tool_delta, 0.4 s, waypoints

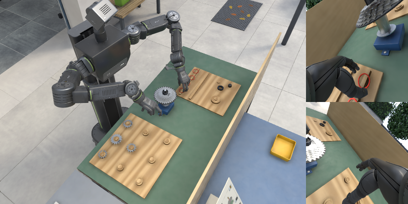R -55 1048 774, 0 100 0, 96 0 -28, 81, tips 13 -9 104, 20 87 105, 5 87 105, -8 34 55, -18 33 50. L 138 1212 1086, 1 100 -2, -45 2 89, 49, tips 12 -8 104, 20 -70 105, 5 -70 105, -8 -34 55, -18 -33 50. Base. Camera 1259, -3 78 63, 100 4 0

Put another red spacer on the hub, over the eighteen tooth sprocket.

R498500500500500500500t500501500i500500500m500499500r500500500l500500500 L500500522500500500501t500501500i500500500m500501500l500500500 B500500500
